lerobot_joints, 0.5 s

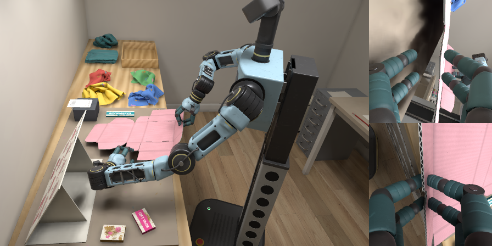R joints 62 35 -91 135 37 -84 87, 345 -14 918, 38 23 -90, 89 16 42, 0, tips 19 -11 127, 19 2 124, -19 1 124, -19 -11 127. L joints 34 25 -4 39 91 -103 79, 499 234 865, -4 -95 -30, 14 -30 94, 35, tips 18 26 132, 19 -25 131, -19 -25 131, -19 25 131. Torso joints 735. Base. Camera 80 1047 1669, 18 -80 -57, -96 -28 8
{"right_j1.pos": 61.6, "right_j2.pos": 35.2, "right_j3.pos": -91.0, "right_j4.pos": 135.0, "right_j5.pos": 36.7, "right_j6.pos": -83.8, "right_j7.pos": 87.0, "right_grip.pos": 0, "right_thumb_x.pos": 18.6, "right_thumb_y.pos": -11.2, "right_thumb_z.pos": 126.8, "right_index_x.pos": 18.6, "right_index_y.pos": 1.5, "right_index_z.pos": 124.3, "right_middle_x.pos": -18.6, "right_middle_y.pos": 1.5, "right_middle_z.pos": 124.3, "right_ring_x.pos": -18.6, "right_ring_y.pos": -10.8, "right_ring_z.pos": 127.5, "left_j1.pos": 34.1, "left_j2.pos": 24.6, "left_j3.pos": -3.7, "left_j4.pos": 39.2, "left_j5.pos": 90.6, "left_j6.pos": -103.4, "left_j7.pos": 78.9, "left_grip.pos": 31, "left_thumb_x.pos": 18.4, "left_thumb_y.pos": 25.5, "left_thumb_z.pos": 131.6, "left_index_x.pos": 18.6, "left_index_y.pos": -25.4, "left_index_z.pos": 130.8, "left_middle_x.pos": -18.6, "left_middle_y.pos": -24.6, "left_middle_z.pos": 130.8, "left_ring_x.pos": -18.6, "left_ring_y.pos": 24.6, "left_ring_z.pos": 130.8, "t1.pos": 735.3, "forward.pos": 0.0, "left.pos": 0.0, "turn_left.pos": 0.0}

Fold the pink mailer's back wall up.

{"right_j1.pos": 61.6, "right_j2.pos": 35.3, "right_j3.pos": -91.1, "right_j4.pos": 134.9, "right_j5.pos": 36.7, "right_j6.pos": -83.6, "right_j7.pos": 86.9, "right_grip.pos": 0, "right_thumb_x.pos": 18.6, "right_thumb_y.pos": 3.3, "right_thumb_z.pos": 118.2, "right_index_x.pos": 18.6, "right_index_y.pos": -17.5, "right_index_z.pos": 111.3, "right_middle_x.pos": -18.6, "right_middle_y.pos": -20.1, "right_middle_z.pos": 108.7, "right_ring_x.pos": -18.6, "right_ring_y.pos": 19.2, "right_ring_z.pos": 105.5, "left_j1.pos": 36.5, "left_j2.pos": 15.3, "left_j3.pos": -6.6, "left_j4.pos": 37.1, "left_j5.pos": 87.3, "left_j6.pos": -95.6, "left_j7.pos": 80.2, "left_grip.pos": 14, "left_thumb_x.pos": 18.4, "left_thumb_y.pos": 13.2, "left_thumb_z.pos": 128.2, "left_index_x.pos": 18.6, "left_index_y.pos": -9.6, "left_index_z.pos": 126.9, "left_middle_x.pos": -18.6, "left_middle_y.pos": -8.8, "left_middle_z.pos": 127.0, "left_ring_x.pos": -18.6, "left_ring_y.pos": 8.9, "left_ring_z.pos": 127.0, "t1.pos": 735.3, "forward.pos": 0.1, "left.pos": 0.1, "turn_left.pos": 0.0}
